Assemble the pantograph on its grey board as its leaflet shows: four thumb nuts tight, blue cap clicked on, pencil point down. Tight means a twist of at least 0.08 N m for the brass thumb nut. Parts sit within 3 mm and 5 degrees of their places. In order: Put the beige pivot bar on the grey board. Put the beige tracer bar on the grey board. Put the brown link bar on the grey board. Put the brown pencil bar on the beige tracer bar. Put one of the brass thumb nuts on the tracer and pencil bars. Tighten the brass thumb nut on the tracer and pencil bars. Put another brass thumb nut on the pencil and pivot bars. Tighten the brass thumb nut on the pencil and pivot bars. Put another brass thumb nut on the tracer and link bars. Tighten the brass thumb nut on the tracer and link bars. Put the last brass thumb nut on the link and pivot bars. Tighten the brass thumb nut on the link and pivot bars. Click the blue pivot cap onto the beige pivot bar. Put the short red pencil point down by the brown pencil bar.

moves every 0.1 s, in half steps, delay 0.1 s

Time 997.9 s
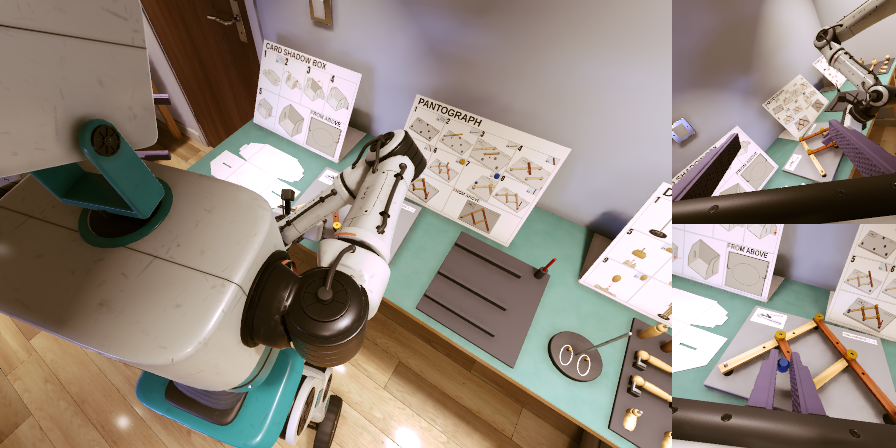C556 R475684392527557577595499468017e517601351 L403613392596519519512532406128e321646322

R427498553501470502500
R445506539501478502500
R467520523501486502500
R486534509e501534496
R494532502e506542492
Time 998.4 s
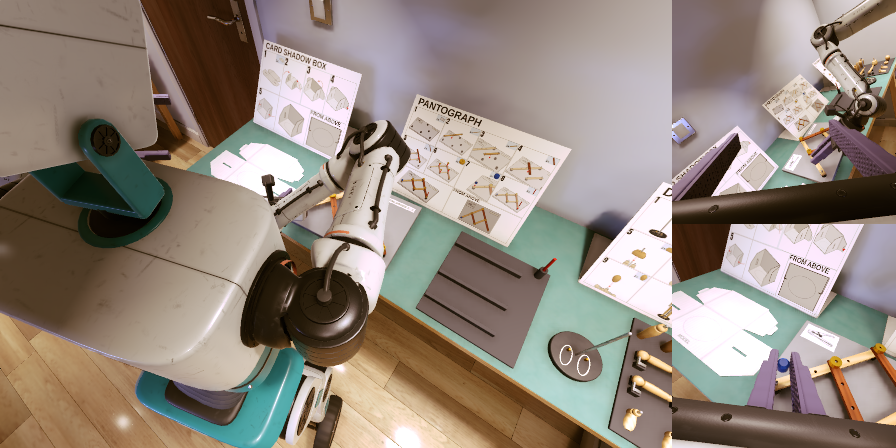C556 R460686403509557582599500489017e513603352 L403613392596519519512532406128e321646322

R501516502500500500500e507518496
Re504502499
hold
hold
R501504497
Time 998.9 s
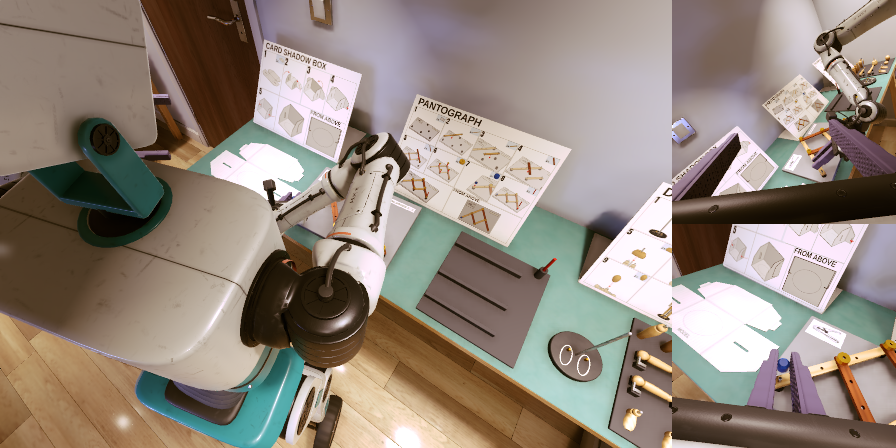C556 R460690404509557582599500489017e514606352 L403613392596519519512532406128e321645322

R499510496
R499518496e499520496
R501520496e504528492
R501516496e510528491
R500510500e510520493
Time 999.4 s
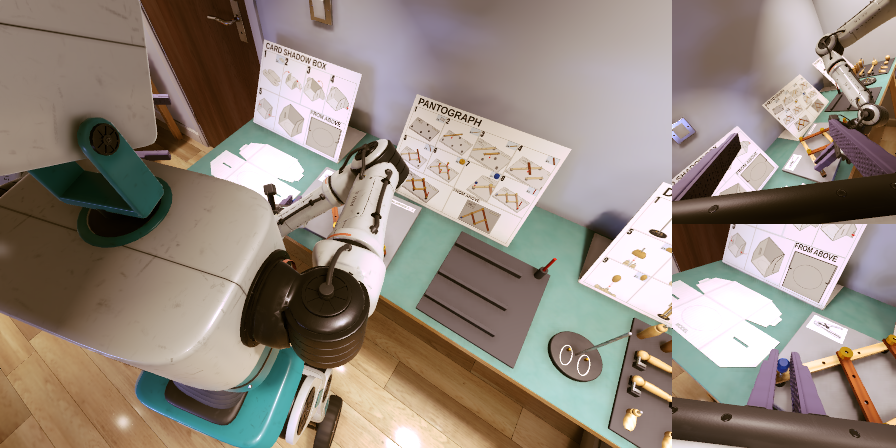C556 R460693403509557582599500489017e514611350 L403613392596519519512532406128e321646322

R500512500
R500512500
R499510498e503512495
R500510500e506518492
R500510500
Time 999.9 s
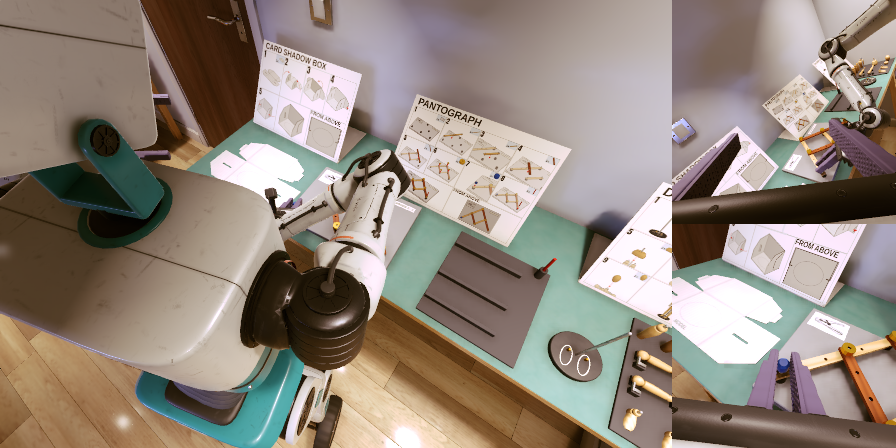C556 R460695402509557582599500489017e515614349 L403613391596519519512532406128e321645322

hold
hold
R502504499
R503508501
R500512500
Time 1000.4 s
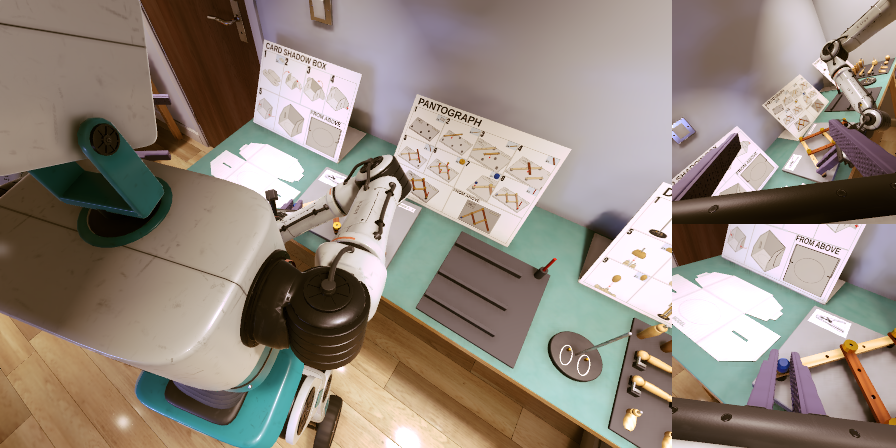C556 R460697403509557582599500489017e515616349 L403613391596519519512532406128e321645322

R500518500
R500522500
Re506518492
R502516499e513520489
R502508499e514512491
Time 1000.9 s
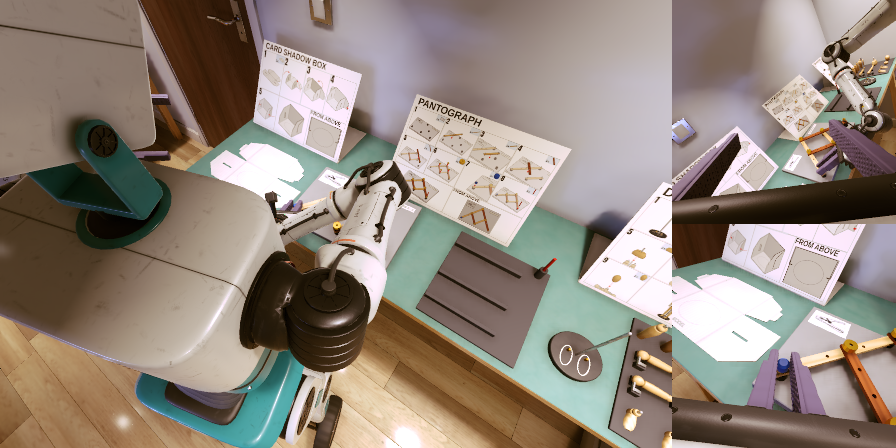C556 R460697402510555583599500488017e515618348 L403613391596519519512532406128e321645322

R501502502
R501496502
hold
hold
hold
R500498500500500500510
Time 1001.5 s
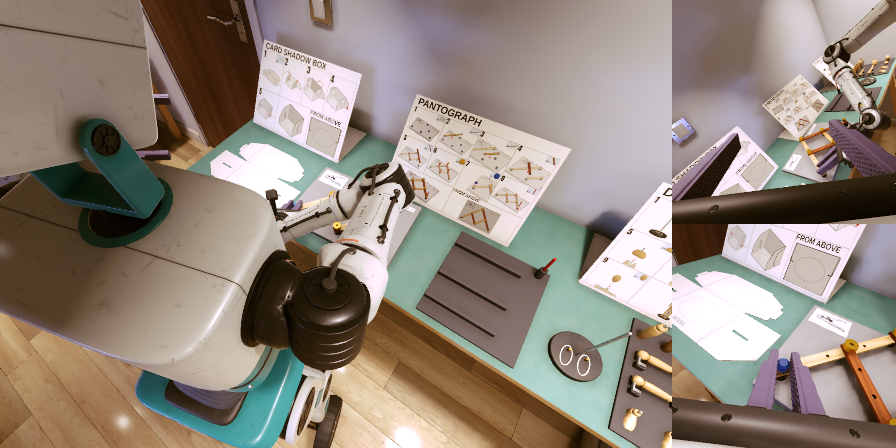C556 R460697403509558581599500489017e517619347 L403613392596519519512532406128e321646322

R500498500500500500509
hold
R500500500
hold
R499502498
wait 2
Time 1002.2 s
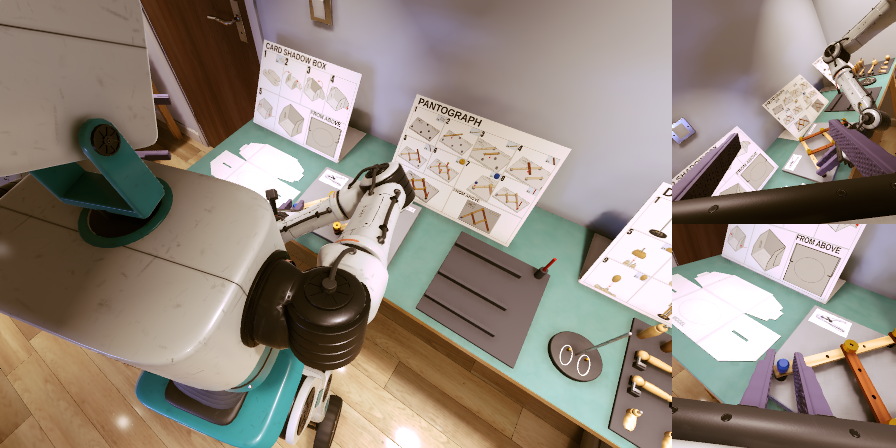C556 R460697402509558581599500489026e517619347 L403613392596519519512532406128e321646322

hold
R500480500
R502460499500500500503
R510464497500502500500
R518478492500504500500
R540486487500510500500
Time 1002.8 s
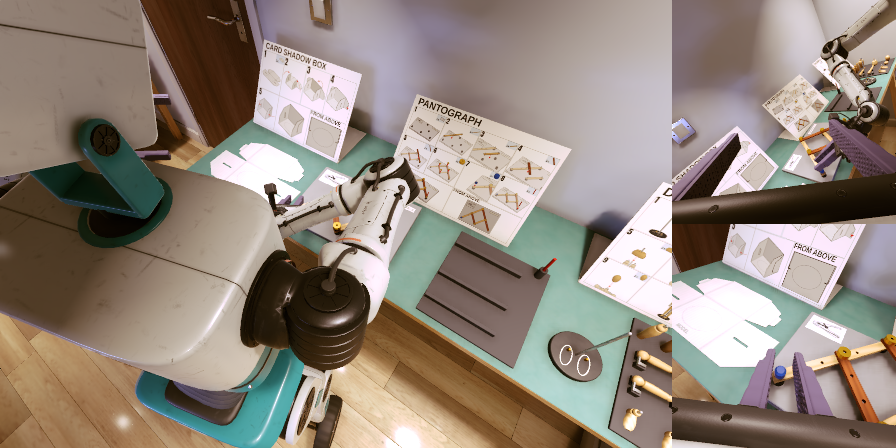C556 R460691402509558581599500488029e520615347 L403613391596519519512532406128e321646322

R563494480500516500500
R587498470500520500500
R604498465500524500500
R610496463500526500500e559488467
R612496462499526498500e558484465
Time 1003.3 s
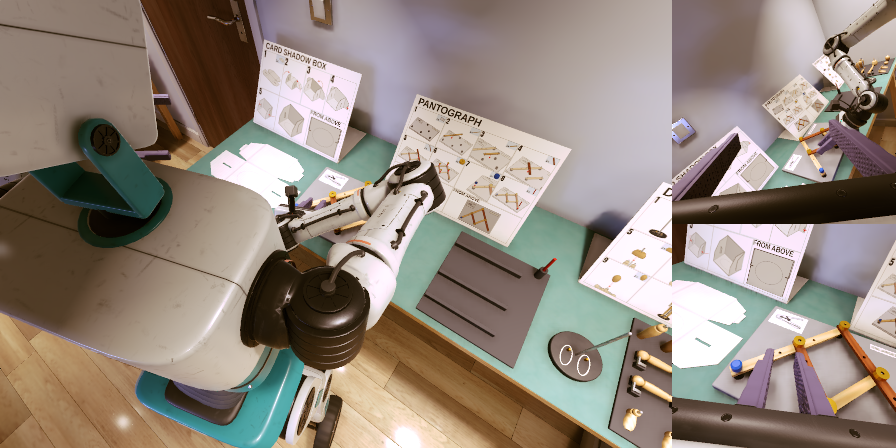C556 R480689395522558579596501473029e531614342 L403613392596519519512532406128e321646322

R614494462501526497500e558488458
R613496460500526500500e560486451
R611496460500526500500e563498436
R611496460499526498500e559504429
R612496458499526498500e555500424
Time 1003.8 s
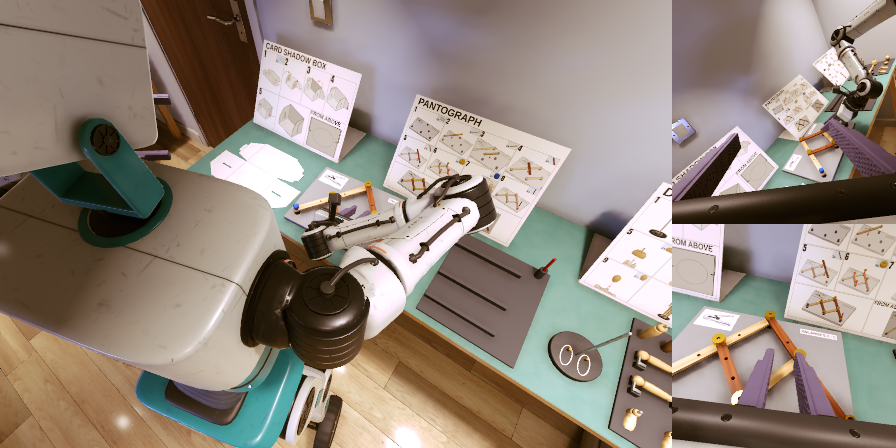C556 R512687384540558571587501450029e549611328 L403613392596519519512532406128e321646322

R611494458502526499500e552498418
R611496458500526500500e544492421
R611496458499526498500
R611494460499526498500
R611494458500526500500
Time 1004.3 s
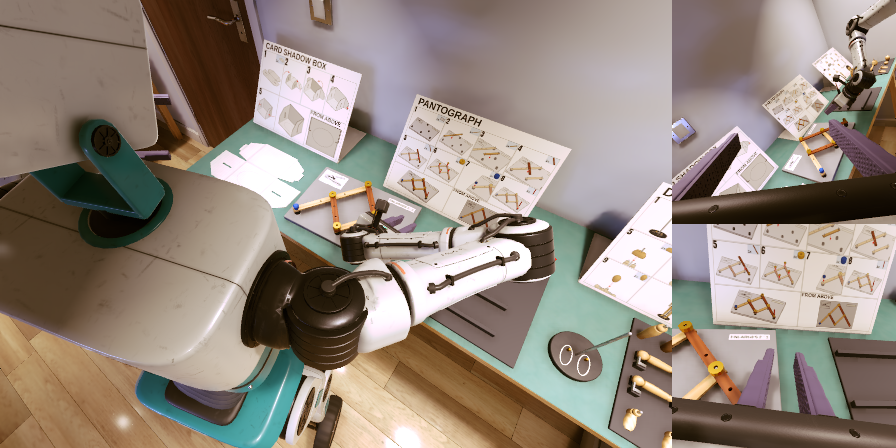C556 R543686373557558559572500430029e563608306 L403613391596519519512532406128e321646322

R611494458500526500500
R611496458500528500500
R610496456500526500500
R610494456499526498500
R610494456499526498500
